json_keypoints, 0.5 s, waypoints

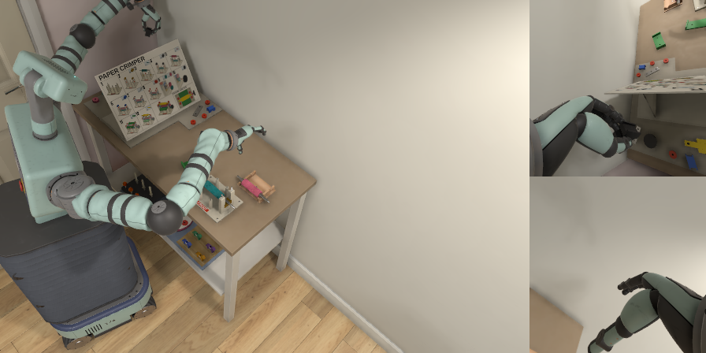R 648 -238 313, 47 7 -88, 87 13 48, 81, tips 13 -10 103, 18 89 104, 3 90 105. L 570 522 298, -29 16 -94, -87 37 33, 15, tips 12 -25 104, 21 -52 106, 6 -53 105. Base. Camera 115 -1072 1363, 37 51 -78, 87 -49 9
{"right": {"points": [590.9, -246.2, 418.5, 604.1, -244.6, 289.1, 691.4, -231.3, 337.2], "thumb": [12.6, -10.4, 103.3], "index": [17.8, 89.0, 104.3], "middle": [3.4, 89.6, 105.3]}, "left": {"points": [603.9, 502.7, 411.7, 554.5, 528.3, 304.0, 584.7, 515.3, 292.7], "thumb": [12.4, -24.8, 104.1], "index": [20.6, -51.7, 105.7], "middle": [5.6, -52.8, 105.1]}, "base": [0.0, 0.0, 0.000]}

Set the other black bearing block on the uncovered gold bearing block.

{"right": {"points": [590.8, -246.2, 418.6, 603.9, -244.7, 289.1, 691.3, -231.3, 337.3]}, "left": {"points": [606.4, 497.9, 432.5, 562.3, 521.2, 322.9, 579.8, 514.0, 316.2], "thumb": [13.9, -37.8, 100.1], "index": [19.2, -44.1, 103.4], "middle": [5.2, -46.9, 102.9]}, "base": [0.0, 0.1, 0.000]}
